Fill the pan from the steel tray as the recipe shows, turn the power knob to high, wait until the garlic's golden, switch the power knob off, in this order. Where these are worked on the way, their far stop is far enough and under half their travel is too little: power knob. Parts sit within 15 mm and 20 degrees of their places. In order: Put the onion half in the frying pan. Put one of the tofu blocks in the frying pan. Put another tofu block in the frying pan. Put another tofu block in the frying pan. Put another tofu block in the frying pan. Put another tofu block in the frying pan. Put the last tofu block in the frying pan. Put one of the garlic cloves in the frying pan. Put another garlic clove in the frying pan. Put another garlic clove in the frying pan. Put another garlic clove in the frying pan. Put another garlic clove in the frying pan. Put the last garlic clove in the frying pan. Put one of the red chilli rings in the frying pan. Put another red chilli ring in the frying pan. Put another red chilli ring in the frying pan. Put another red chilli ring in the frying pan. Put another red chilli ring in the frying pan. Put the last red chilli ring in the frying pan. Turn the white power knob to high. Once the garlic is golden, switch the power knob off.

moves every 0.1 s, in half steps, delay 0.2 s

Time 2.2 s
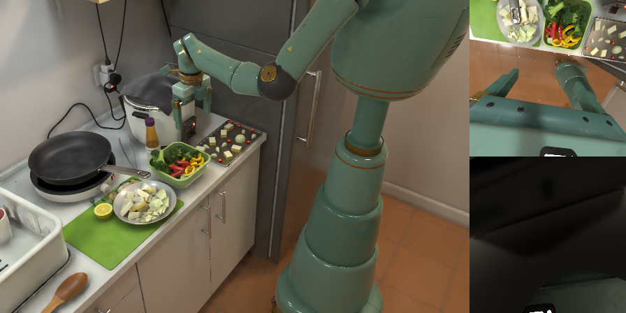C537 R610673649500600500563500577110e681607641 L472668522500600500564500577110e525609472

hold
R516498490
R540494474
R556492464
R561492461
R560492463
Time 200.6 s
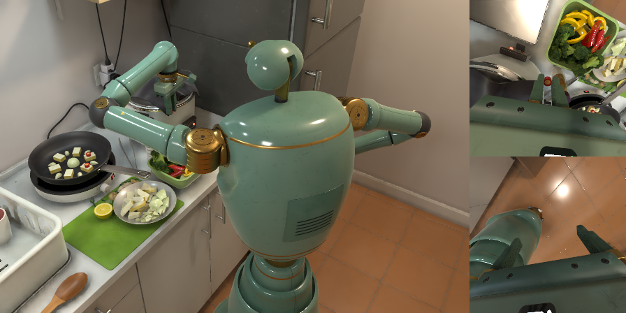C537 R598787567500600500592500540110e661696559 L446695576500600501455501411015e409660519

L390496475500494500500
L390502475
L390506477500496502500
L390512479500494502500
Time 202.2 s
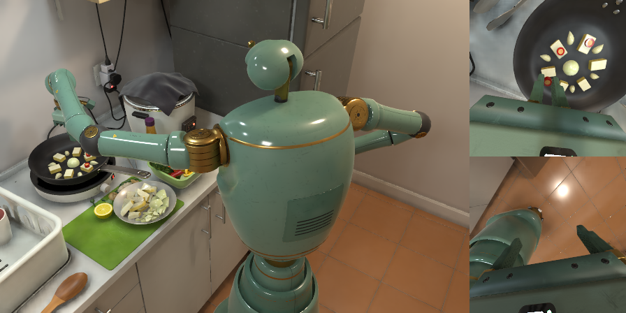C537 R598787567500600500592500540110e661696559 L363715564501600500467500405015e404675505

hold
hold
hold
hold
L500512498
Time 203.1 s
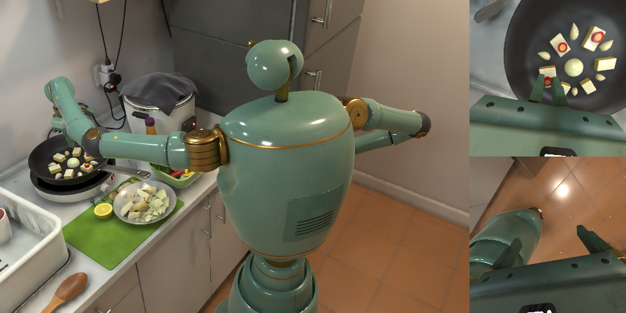C537 R598787567500600500592500540110e661696559 L361722564500600500468500405015e404678506

L502512500
L500504498
L500500498500498500510
L500500500500498500506
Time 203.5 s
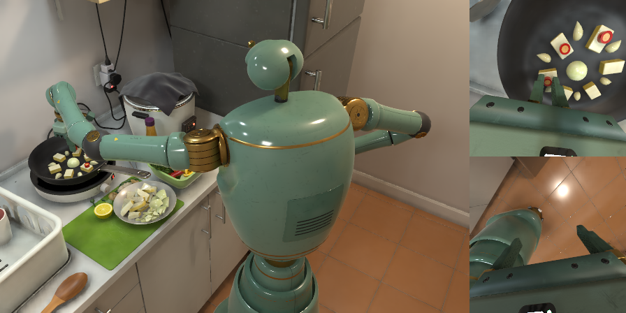C537 R598787568500600500592500540110e661696559 L361726564500600500468500405015e404680506

hold
hold
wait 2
L500474498
L504450499
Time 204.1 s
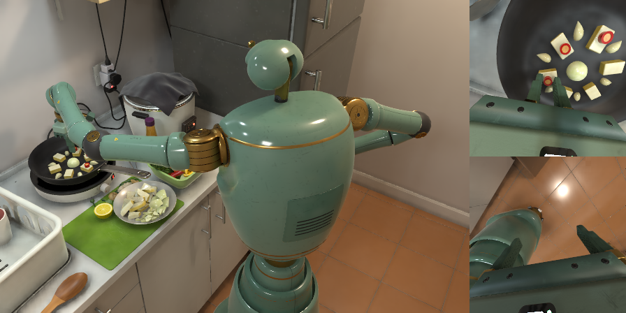C537 R598787567500600500592500540110e661696559 L361726564500600500469500405021e404680506

L523434495500494500500
L546428493500486498500
L570432492500482498500
L588438493498480498504
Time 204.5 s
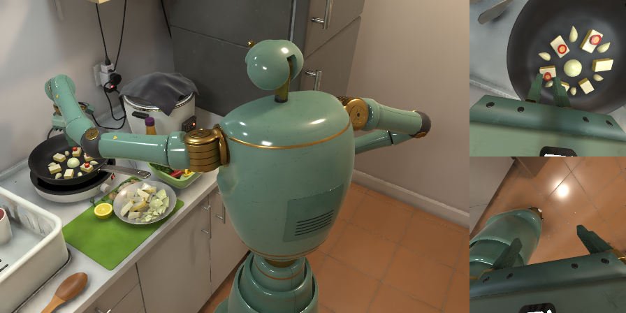C537 R598787568500600500592500540110e661696559 L363717563500600500470500405021e404677505

L600448495499478496500
L605454500499478494500
L607462504499478494500
L608466508499478496500
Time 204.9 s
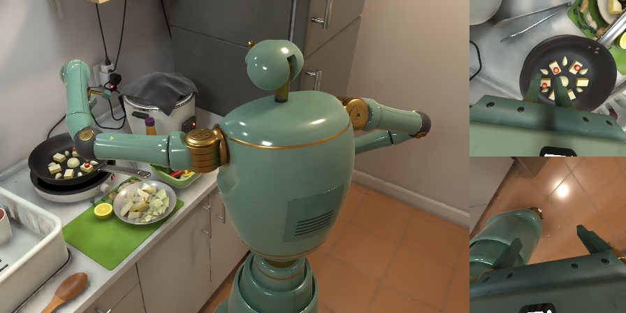C537 R599787567500600500592500540110e661696559 L381704562500600500485501401025e402671496

L612472511499478496500
L611476515499478494500
L610482521499478494500
L612486525499478496500
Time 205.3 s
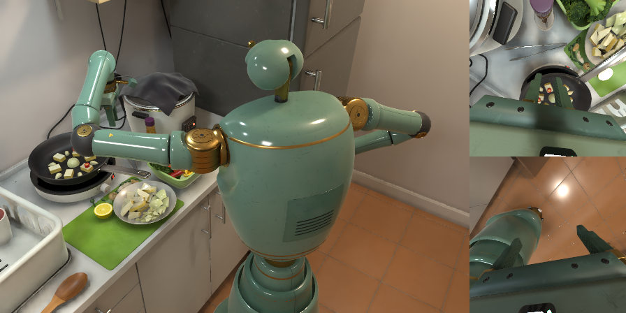C537 R599787567500600500592500540110e661696559 L403697563502600501501501400025e402666494

L613492529501478496500
L610496533501478496500
L610502537501478496500
L609508541501478494500
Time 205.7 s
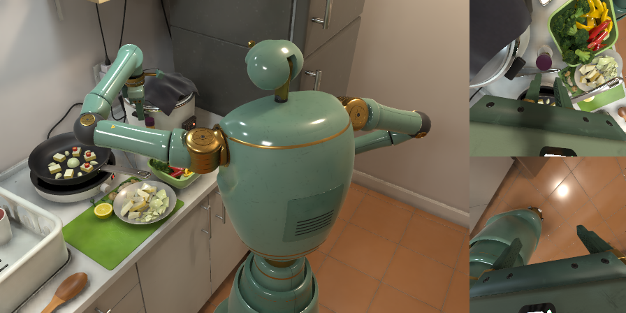C537 R599787568500600500592500540110e661696559 L427694568504600501517500401025e403661501

L607512544501478496500
L602516548501478496500
L600522549503478496500
L599526553503476496500
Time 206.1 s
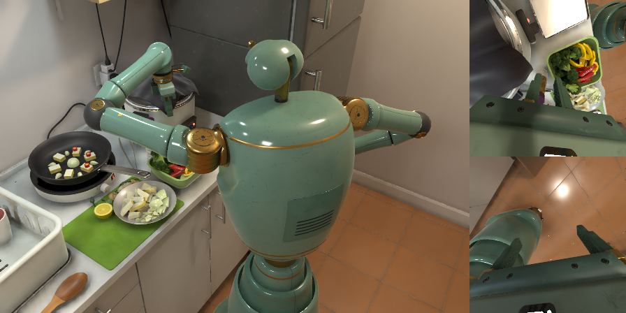C537 R598787567500600500592500540110e661696559 L450695576506600502533500406025e408658516

L595530557503476496500
L592536560503478496500
L587540564503478496500
L583544565503478496500
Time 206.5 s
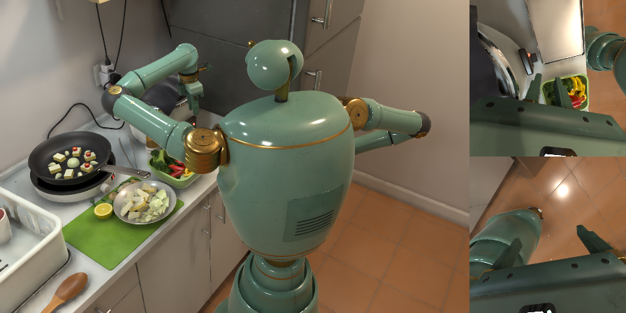C537 R599787567500600500592500540110e661696559 L470701587507600504548500412025e417657532

L579548567505478497500
L577554568505478497500
L570558569505478497500
L566560571504478499500
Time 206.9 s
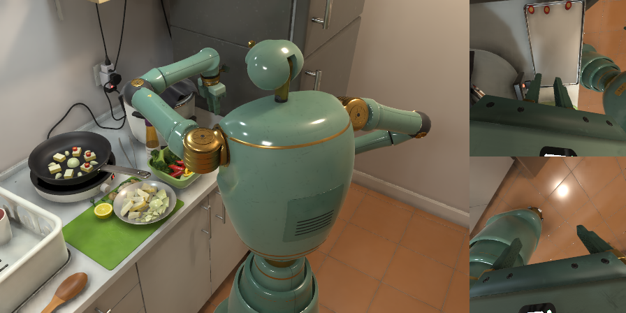C537 R599787568500600500592500540110e661696559 L488710600508600506562500421025e431660548

L560562570504478499500
L553564567505478497500
L542558559505482497500
L531552547504484499500
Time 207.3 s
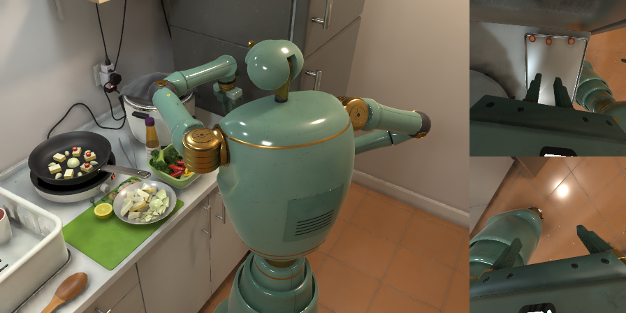C537 R599787568500600500592500540110e661696559 L502723615508599508574500432025e447668559

L521540534504488499500
L513530520502492498500
L504516511
hold
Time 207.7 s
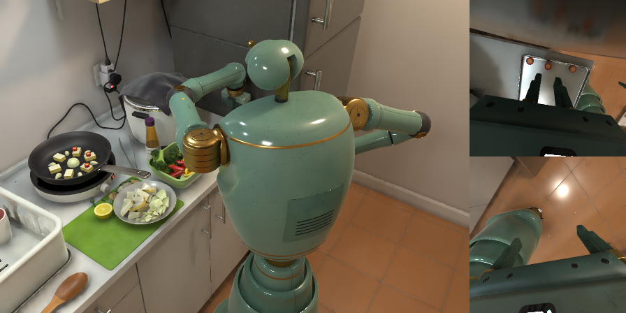C537 R599787568500600500592500540110e661696559 L509734625508599510581500441025e459675563

L500500500
hold
hold
L502514502
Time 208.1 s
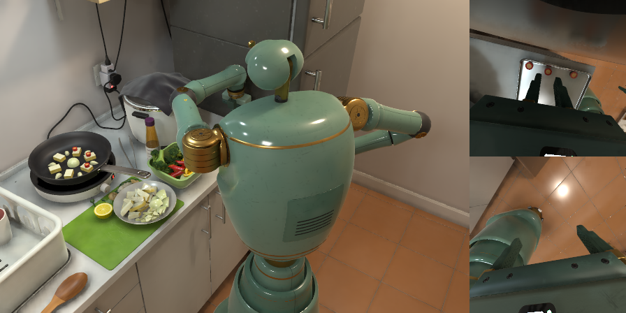C537 R599787567500600500592500540110e661696559 L510736627508599511582500443025e461677563

L503530505
L505536505
L504534503
L502524502
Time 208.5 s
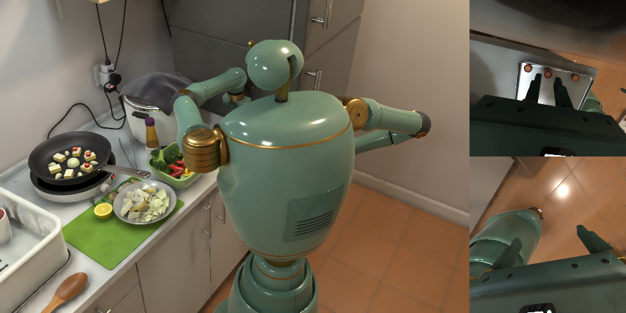C537 R599787568500600500592500540110e661696559 L510740627508599511582499443025e462679563

L502516500
hold
hold
hold
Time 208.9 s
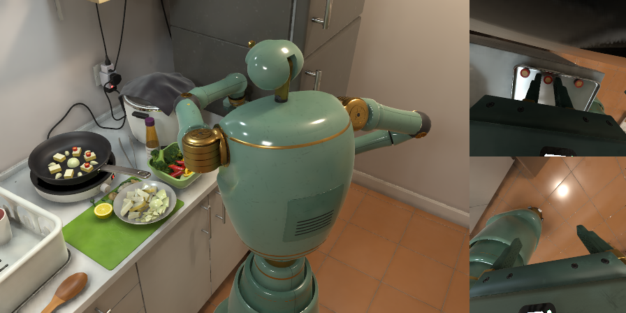C537 R599787568500600500592500540110e661696559 L511745628508599511582500443025e464682563

L500498500500500500487
hold
hold
hold
hold
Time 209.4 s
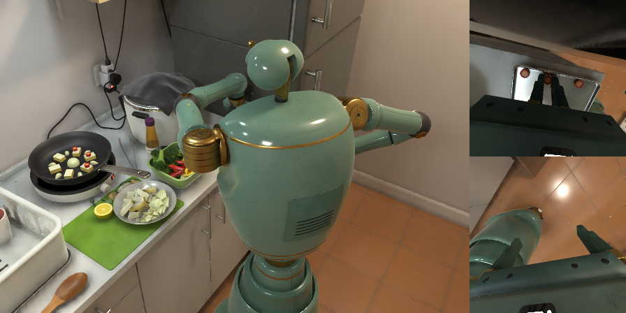C537 R599787568500600500592500540110e661696559 L511745628508599511582500443015e464682563

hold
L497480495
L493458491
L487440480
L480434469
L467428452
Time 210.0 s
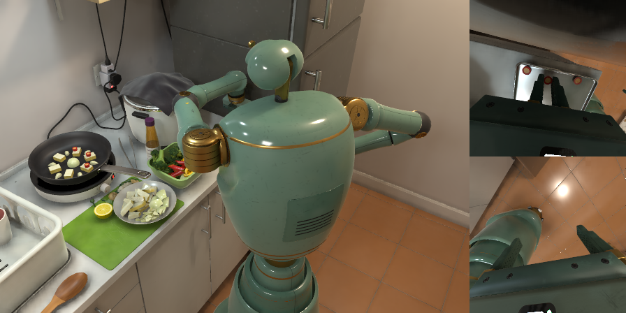C537 R599787568500600500592500540110e661696559 L510741627508599511582500443015e462680563

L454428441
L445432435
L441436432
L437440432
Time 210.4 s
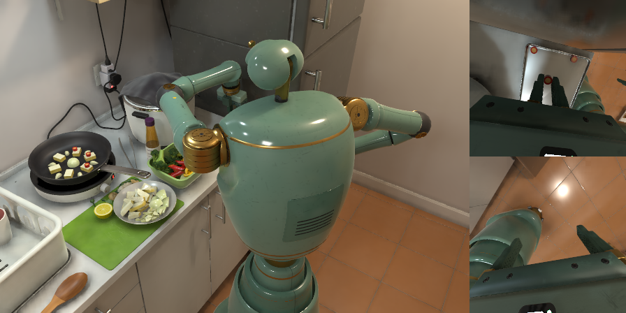C537 R599787568500600500592500540110e661696559 L503726618508599512582500443016e448671559

L433444433
L429448435498500502500
L427450434
L423454436
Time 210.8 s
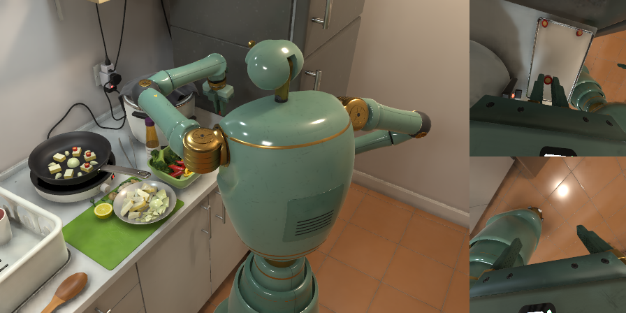C537 R599787568500600500592500540110e661696559 L490713604508599512582500443015e431662549

L420460437
L416464439
L414466440
L412470442
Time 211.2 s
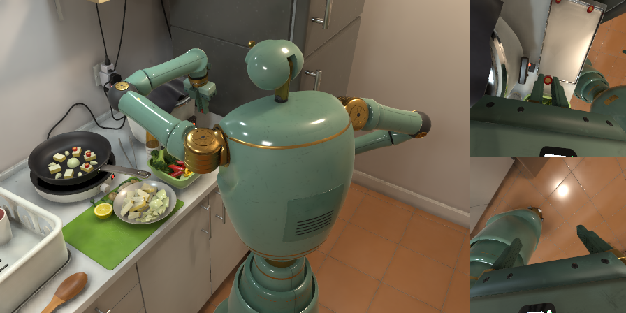C537 R599787567500600500592500540110e661696559 L473703591508599512582501443015e418656533

L409474444
L407478446
L405482449
L402486451
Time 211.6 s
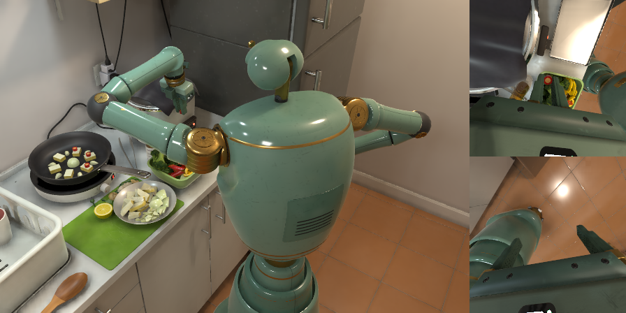C537 R599787567500600500592500540110e661696559 L455697579508599512582501443015e408655515

L402490453
L399494456
L397496460
L396502462
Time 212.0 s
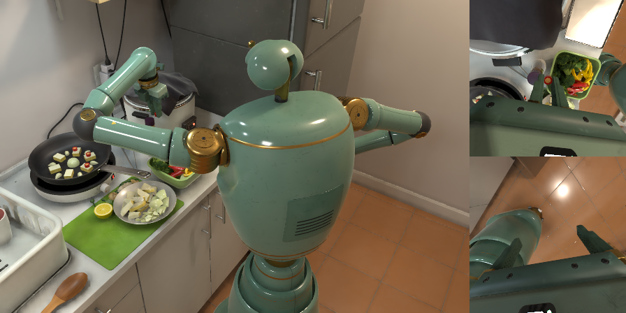C537 R599787567500600500592500540110e661696559 L434694569508599512582500443015e403658497

L396506464
L396512466
L393514470
L393518474
